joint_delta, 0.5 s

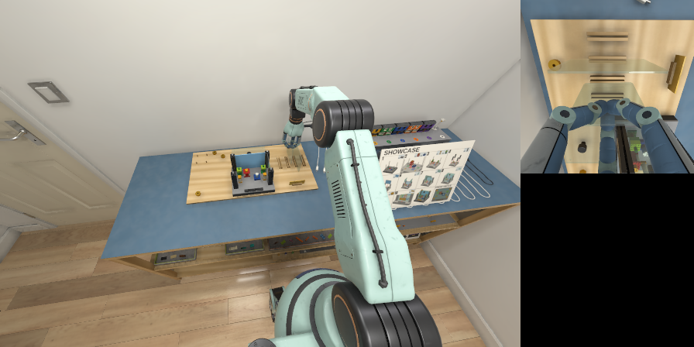R joints 3 57 57 0 63 -153, 661 -38 145, 0 0 -100, -87 50 0, 0, tips 0 -7 146, 6 3 146, -8 5 147. Torso joints 321. Base. Head -7 53. Camera 41 200 764, 60 -8 -80, -13 -99 0

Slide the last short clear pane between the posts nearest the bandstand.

R499484497500520501509t500515491i481490486m522487484 B500500500
